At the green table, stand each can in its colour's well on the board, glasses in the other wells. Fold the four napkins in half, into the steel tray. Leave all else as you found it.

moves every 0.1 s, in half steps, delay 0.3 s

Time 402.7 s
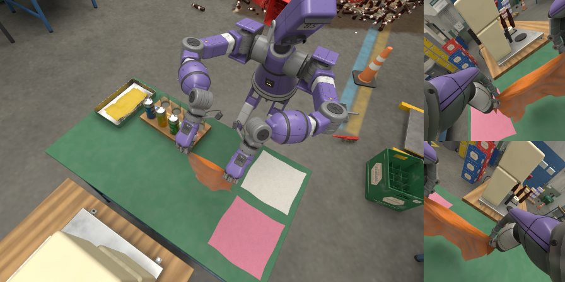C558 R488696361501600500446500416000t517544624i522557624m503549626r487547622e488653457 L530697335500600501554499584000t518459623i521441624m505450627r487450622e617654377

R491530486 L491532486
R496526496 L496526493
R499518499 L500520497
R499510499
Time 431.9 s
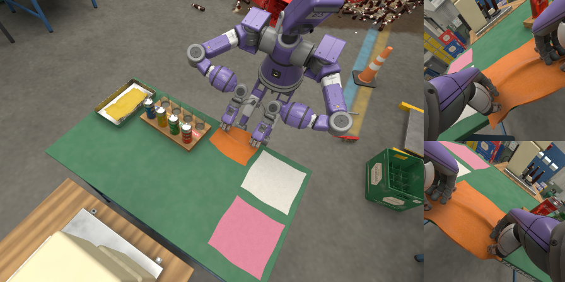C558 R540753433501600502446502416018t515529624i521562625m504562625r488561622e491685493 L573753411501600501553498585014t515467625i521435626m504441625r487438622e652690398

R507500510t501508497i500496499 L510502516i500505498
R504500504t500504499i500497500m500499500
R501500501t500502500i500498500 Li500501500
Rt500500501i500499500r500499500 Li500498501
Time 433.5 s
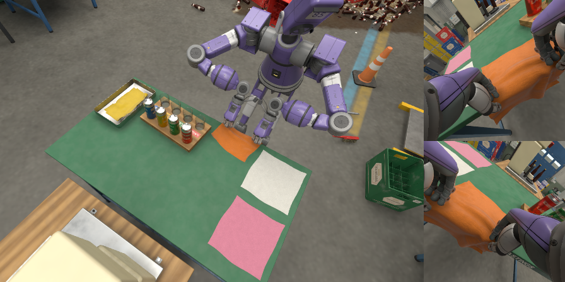C558 R543753438502600503447504416008t515535624i521558625m504559625r488555622e491686494 L577754417502600504553496585013t515467625i521439625m504439625r487438622e654691398

Ri501504501 Li500498501
hold
hold
hold
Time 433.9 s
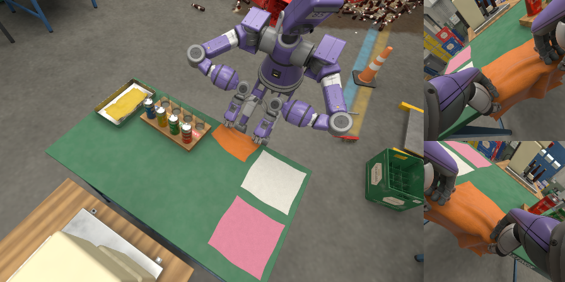C558 R543753438502600503447504416013t515533625i521561625m504561625r488561622e491686494 L577754417502600504553496585013t515467625i521439625m504439625r487438622e654691398

Li500497501
hold
hold
hold
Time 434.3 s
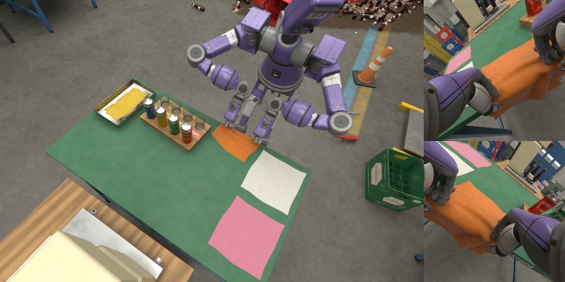C558 R543753438502600503447504416013t515533625i521561625m504561625r488561622e491686494 L577753417502600504553496585013t515467625i521439625m504439625r487438622e654691398

Li500497501
hold
Ri500503501
hold
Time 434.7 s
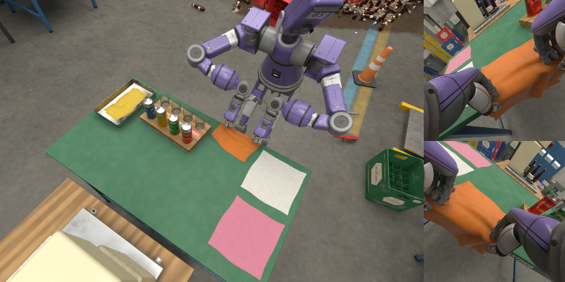C558 R543753438502600503447504416013t515533625i521561625m504561625r488561622e491686494 L577753417502600504553496585013t515467625i521439625m504439625r487438622e654691398

hold
hold
hold
R499502499 L500502497
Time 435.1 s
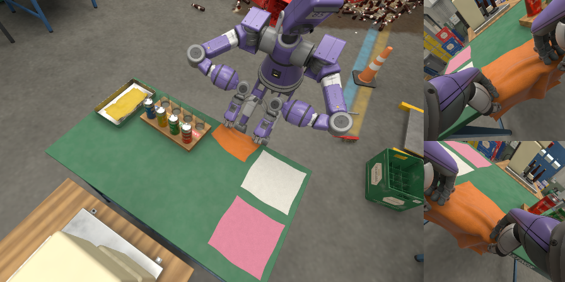C558 R543753438502600503447504416013t515533625i521561625m504561625r488561622e491686494 L577753417502600504553496585013t515467625i521439625m504439625r487438622e654691398

R497502494 L497502494
R493502490 L496502493
R493502487 L494504492i500496501
R493502487 L494502489
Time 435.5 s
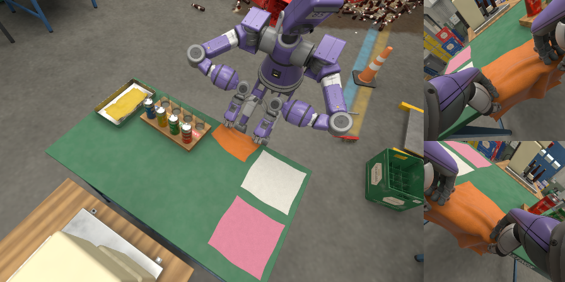C558 R543753438502600503447504416013t515533625i521561625m504561625r488561622e491686494 L577753417502600504553496585013t515467625i521439625m504439625r487438622e654691398

R491502486i500505501 L494502489
R489502483 L493504487i500495501
R486502480 L491504486
R486502477 L490502484i501494502
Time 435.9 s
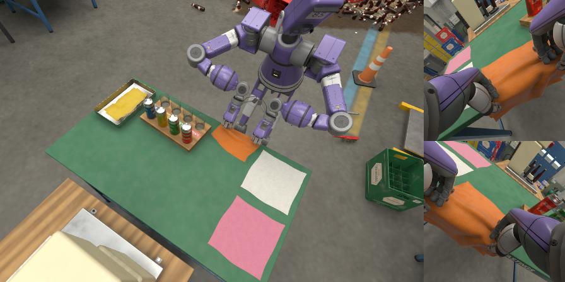C558 R542753436502600503447504416013t515533625i521560625m504561625r488561622e491686493 L576753416502600504553496584013t515467625i521440625m504439625r487438622e653691398

R487502479 L491504483i501493502
R489502483i500505501 L491504486
R493504487 L494502489i501491502
R493504490 L494502492
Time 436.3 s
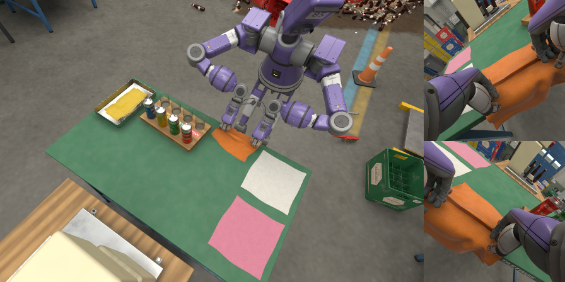C558 R540753432502600503447504416013t515533625i521560625m504561625r488561622e491685493 L574754413502600504553496585012t515467625i521441625m504439625r487438622e653690398

Li500491502
L499504496
R499502499i501506502
Li500492502
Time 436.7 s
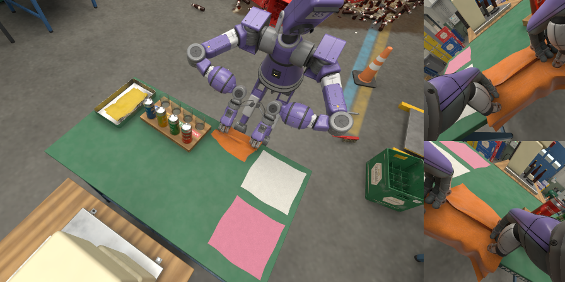C558 R538753430502600503447504416013t515533625i521560625m504561625r488561622e491684493 L573754411502600504553496585013t515467625i521440625m504439625r487438622e653690398

Li500491502
hold
Ri500506501
Ri500507501
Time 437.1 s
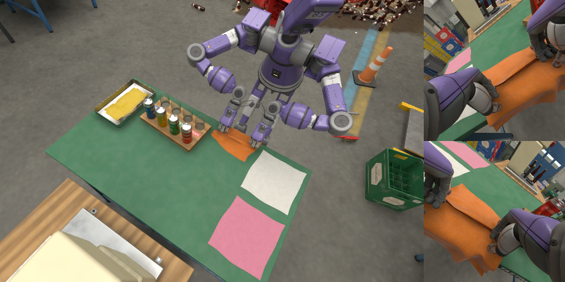C558 R538753429502600503447504416013t515533625i521560625m504561625r488561622e491684493 L573754411502600504553496584013t515467625i521440625m504439625r487438622e653690398

L500504497i501491502
hold
hold
Ri501505502
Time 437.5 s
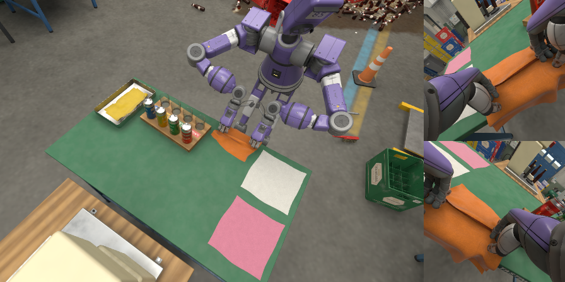C558 R538753429502600503447504416013t515533625i521561625m504561625r488561622e491684493 L573754411502600504553496584013t515467625i521440625m504439625r487438622e653690398

hold
hold
Ri501505501 Li500491502
hold
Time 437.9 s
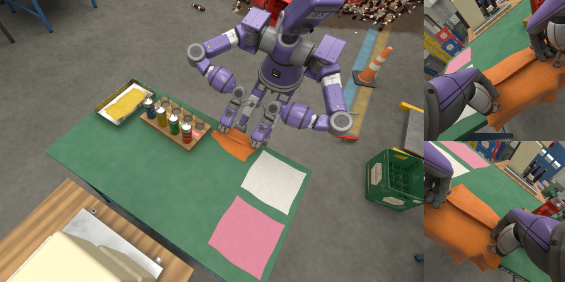C558 R538753429502600503447504416014t515533625i521562625m504561625r488561622e491684493 L573753411502600504553496585013t515467625i521439625m504439625r487438622e653690398

Ri500505501
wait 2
R500490497501500499500t500503500i500500501m500498500r500498500 Lt500497500i500497501m500501500r500503500
R496478493t500503499i500499500m500499500r500495500 Lt500496499i500501500r500506500
R489468480503500500500t501510497i500492498m500498499r500494500 Lt501488496i500506498m500503499
R481470465504500499500t501517494i499488496m500495498r500495500 Lt502481493i500510496m500505498r500504500
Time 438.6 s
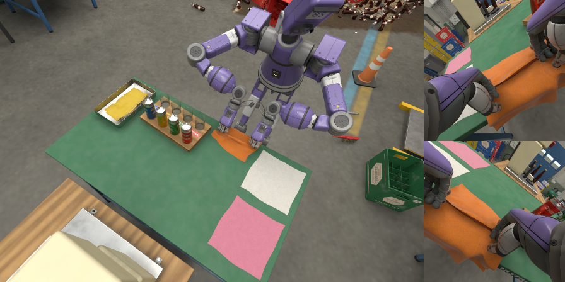C558 R538753429502600503447504416014t515533625i521562625m504561625r488561622e491684493 L573753411502600504553496585013t515467625i521439625m504439625r487438622e653690398

R474480452t500499500i500499499m501500500r500499500 Lt502481493i499511496m500505498
R472496449t500501500i500498500m500499500r500499500 Lt501488496
R473514456501500499500t501507497i500494498m500498499r500499500 Lt499510504i500497502m500498502r500498500
R486518477t502515494i500490497m500495498r500502500 Lt500507503i500498501r500501500
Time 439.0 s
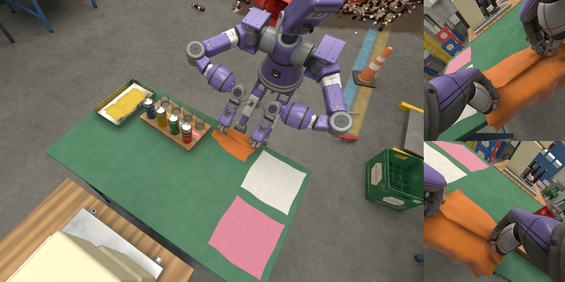C558 R535748425503600505446506416000t516542622i521556624m504558624r488556622e491680492 L573754411502600504553496585000t516456621i521444624m504442624r487444622e653690398

R496510493t499493502i500503501m500502501 Lt500509503i501496502m500497502r500499500
Rt500494503i500502501m500503502 Lt501500500i500498500m500499500r500502500
Rt500495502i499501500 Lt501493498i500502500m500501500r500502500
L500500500t501487495i500505498m500503499
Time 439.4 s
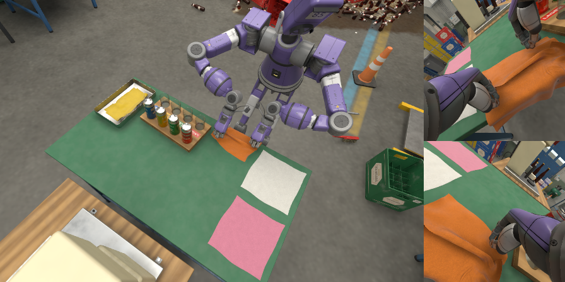C558 R530749417504600507447508416000t516545621i521554624m504556623r488555622e492680489 L573754411502600504553496585000t515459623i521445624m504443624r487444622e653690398

Rt500501500i500499500m500499500 L500500500t501489496
R500500500t500501500 Lr500501500
hold
Ri500499500
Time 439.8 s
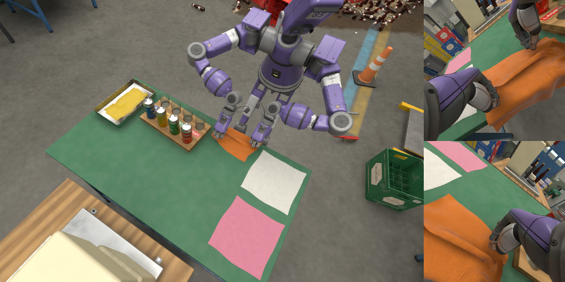C558 R530749416504600506447507416002t515540623i521556624m504558625r488557622e492680489 L573754411502600504553496585000t516456622i521445624m504444624r487446622e653690398

Rt500496501i500502500 Lt500509502i500498501m500498501r500496500
R499502499t500494501i500503500m500501500r500502500 Lt500511502i500497501m500496501r500494500
R499510496i500503501 Lt500510502i500496501
R499518496 L499496499
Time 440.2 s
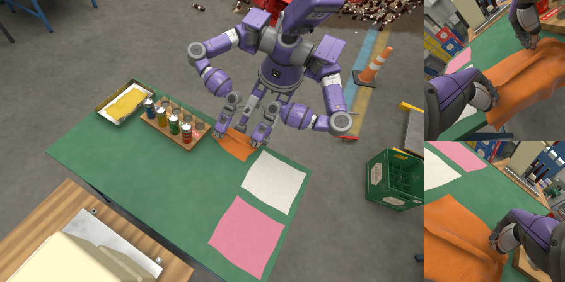C558 R530749416504600506447507416001t515541623i521555625m504557625r488557622e492680489 L573754411502600504553496585000t515454622i521445624m504446624r487447622e653690398

R497520494 L497484497i500496502
R496518496 L494472492i500499501
L483470475501500499500i500501500
L472476458
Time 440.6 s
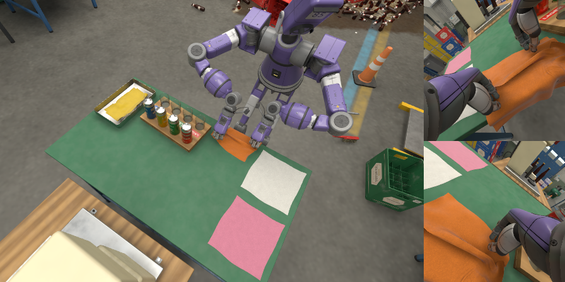C558 R530751416504600506447508416008t515535624i521558626m504558625r488559622e492681489 L573753411502600504553496585008t515465624i521442625m504442625r487441622e653690398

R500502500i500501500 L462486448
L460496444501500499500e477486494
L460498444e475486494
L463502446e475492497
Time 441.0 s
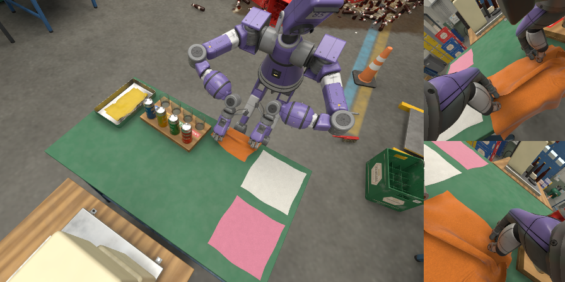C558 R529753415504600506447507416008t515535624i521558626m504558625r488559622e492682488 L569748405503600504553495585009t515465624i521441626m504442625r487441622e651687397

L473518459501500501500
L483528475
Ri500502500 L491530489500500500500
L496524496
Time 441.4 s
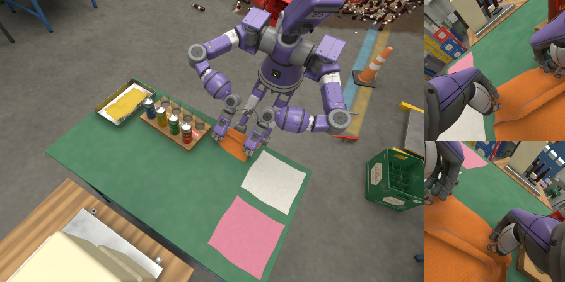C558 R529753415504600506447507416008t515535624i521558625m504558625r488559622e493682488 L561747394504600505553493585009t515465624i521442625m504442625r487441622e645684396

Ri501502500
hold
hold
hold
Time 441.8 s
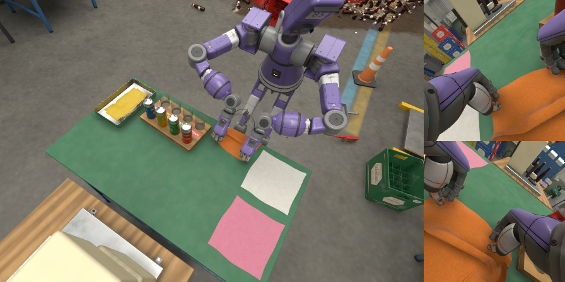C558 R529753415504600506447507416009t515535624i521558625m504558625r488559622e493682488 L558753390504600506553493584009t515465624i521442625m504442625r487441622e643687397

Ri500501501
hold
R501502499 L500502500
L500504500
L500506500
hold
R500504500i500502501 L501506501
hold
Ri500503501 Li500499500
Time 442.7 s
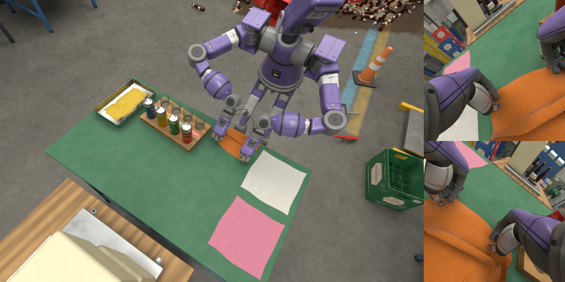C558 R529753415504600506446507416008t515535624i521558625m504558625r488559622e493682488 L558754390503600506553494585008t515465624i521442625m504442625r487441622e643688397

R500502500 L501504499
R497502494 L499504496i500498500
R491504486 L494504489
R487502476i500504501 L491504480t500499500i500499501r500503500
R484502470 L489504475t500493498i500501500m500501500r500505500
R480504466i500506501 L486504469t500501500i500496501m500499501r500502500
R477504463 L486504466t500501501i500495502r500498500
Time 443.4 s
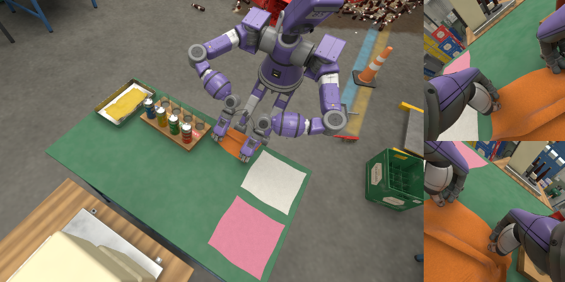C558 R529753414504600506447507416007t515535624i521556625m504558625r488559622e493682488 L557754389503600506553493584007t515465624i521444624m504442624r487441622e643688397

R474504458i501507502 L483504463i500493502m500496502
R474504455i501507502 L481504462i500493503
R474504455i501508502m500502501 L480506460t500499500i501492503m500495502
R474504455 L480506460i501492503
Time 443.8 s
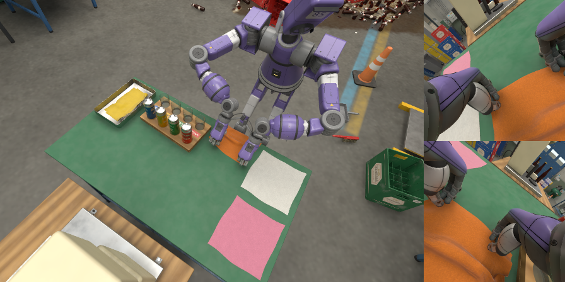C558 R525754408504600507447508416007t515535624i520556624m504557624r488559622e494682485 L555754383504600506553493584004t515464624i521446623m504444624r487444622e641688397

R473504456i501509503m500502502 L483506460i501490503m500495502
R474506455m500503502 L481506459i501489503m500495503
R476506456i501509503 L481506459i501488503
R473506456 L481506459m499494503
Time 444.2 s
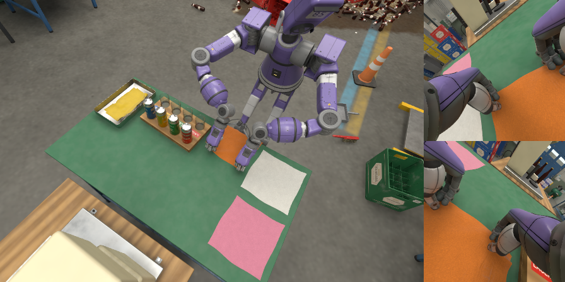C558 R520754399504600507447508416007t515535624i521557624m504557624r488559622e497682481 L551754376504600506553493584006t515465625i521446624m504443624r487441622e637688397

R474506458i501510503 L483508460i500489503
R476506459m500504501 L484508462i500489503
R477506460i501510502 L484506465
R477506463 L484508465m500494502
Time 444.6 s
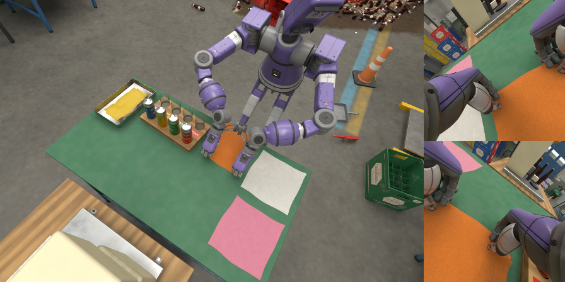C558 R515753390504600506447508416007t515535624i521557625m504557625r488559622e501682476 L547754368503600506553493584007t515465625i521443625m504443625r487441622e632688398

R480508466i500510502m499502501 L486508469i501489502
R483506472 L489506475
R489506483
L497508492m500497501
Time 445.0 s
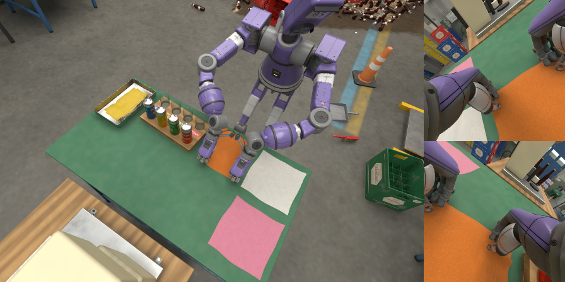C558 R511753382504600506447508416009t515535624i521558625m504559625r488559622e505683470 L544753362503600506553493584008t515465625i521442626m504441626r487441622e627688399

hold
Rm500501501 Li500493502m500498501
R497504500t500496500i501513502m500506501r500504500 L500504497t500504500i500489501m500494501r500496499
R497492500499500501500t500490500i501520501m500513500r500510500 L501494499499500499500t500509500i500483500m500488500r500490499
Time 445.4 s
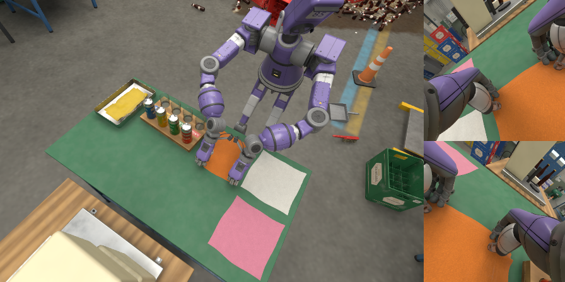C558 R509753378504600506447507416009t515535624i521559625m504559626r488559622e508683468 L542753359503600506553493584010t515465625i521439626m504440626r487441622e624688399

R499478504497500503500t500485500i501527499m501520499r500510500 L504480501497500500500t500515500i500476499m500481499r500487500
R504460513494500503500t500483500i500525497m501518499r500513500 L507462510496500501500t500517500i500480498m500483499r500485500
R507450527494500503500t500482500i499512498m500515499r500517500 L511450520494500503500t500518500i500489499m500486499r501486501
R510456538t500486500i499502500r500516500 L518456530t500514500m500492500r500486500
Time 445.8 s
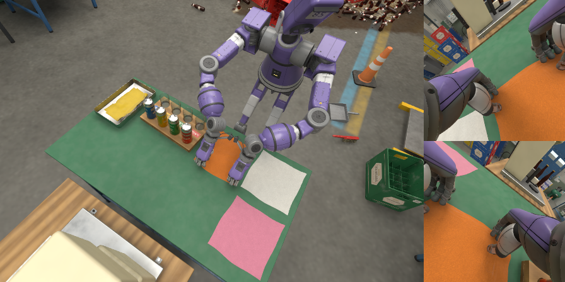C558 R509752378503600505447506416027t515529624i522573627m504568626r488565622e507683469 L542752358504600505553494584026t515470625i521428626m504432626r487435621e624688399

R511468545499500501500i500496501m500504500 L524464535499500501500i500501501r500490500
R513474549 L526474540i500501500e537482491
R514476554500500500500t500499500 L526474542500500500500
R514478554499500501500 L527476544499500501500
